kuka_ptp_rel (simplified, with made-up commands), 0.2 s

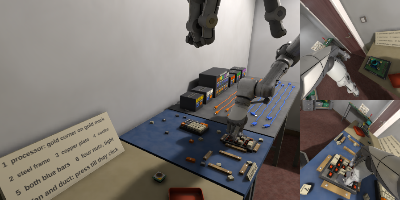R joints -41 50 -13 133 31 -39 -1, 271 -367 28, 0 1 -100, 87 49 0, 9, tips 17 33 122, 18 69 124, 7 47 73, -11 44 66. L joints 98 46 -63 85 -108 88 -121, 673 47 521, 0 0 -100, -100 0 0, 104, tips 9 10 133, 25 -112 135, 6 -113 135, -11 -113 131. Torso joints 861. Base. Camera 874 288 542, -28 -89 -36, -95 32 -4

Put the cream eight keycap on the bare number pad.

R: PTP_REL {A1 -0.40, A2 0.52, A3 0.62, A4 1.29, A5 -0.09, A6 -0.97, A7 0.75}
R: GRIP(9.1)
R: SET_thumb({thumb_x 0.6, thumb_y -0.9, thumb_z -0.2})
